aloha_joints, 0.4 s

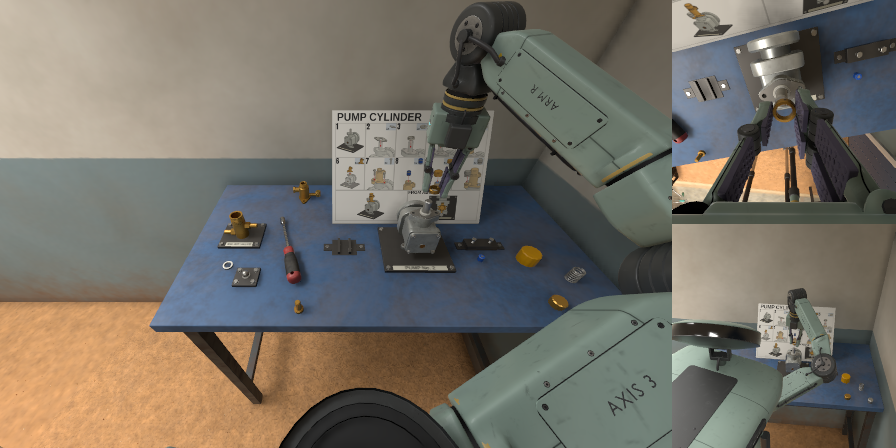R joints 55 110 -68 92 -68 110 40, 705 -46 204, 1 0 -100, 8 -100 0, 22. Torso joints 559. Base. Camera 235 24 494, 70 21 -69, 29 -96 0
[0.965, 1.914, -1.179, 1.604, -1.192, 1.920, 0.701, 0.18, 0.559, 0.000, 0.000, 0.000]

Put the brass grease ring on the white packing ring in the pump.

[0.991, 1.920, -1.241, 1.660, -1.178, 1.839, 0.708, 0.14, 0.559, 0.000, 0.000, 0.000]
